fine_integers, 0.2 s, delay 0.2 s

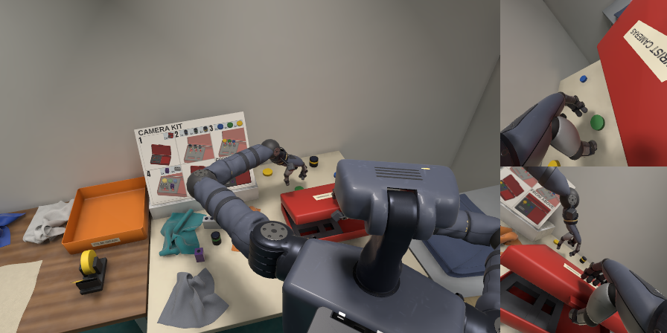R 446 167 154, 25 23 -94, 70 63 34, 61, tips 15 9 125, 21 84 125, 4 84 125, -13 85 121, -27 87 109. L 579 392 76, 0 0 -100, -88 47 0, 55, tips 15 -12 124, 24 -82 125, 7 -82 126, -10 -40 66, -21 -39 59. Base. Camera -319 5 977, 64 43 -64, 51 -86 -7
44648,16724,15437,12064,27079,4815,6064,1507,856,12465,2099,8407,12539,411,8432,12536,-1270,8462,12146,-2737,8721,10899,57863,39160,7650,16129,-26943,50,5498,1480,-1193,12447,2405,-8189,12537,669,-8193,12556,-982,-4023,6581,-2123,-3881,5946,0,0,0

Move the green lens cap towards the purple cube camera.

44696,16762,15439,12060,27089,4810,5722,1522,1251,12466,2095,8427,12540,415,8451,12539,-1267,8481,12147,-2717,8672,10902,59518,37631,6838,16162,-26982,60,5512,1484,-1180,12446,2402,-8129,12539,663,-8196,12559,-991,-3994,6543,-2098,-3889,5909,2,0,-3
